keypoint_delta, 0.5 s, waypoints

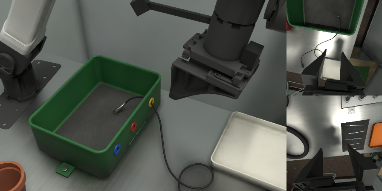R -142 357 -132, 0 100 1, 40 -1 92, 75. L 48 383 435, -19 98 -4, 51 13 85, 45. Camera 1304, -2 68 73, 100 3 0

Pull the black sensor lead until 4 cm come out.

done
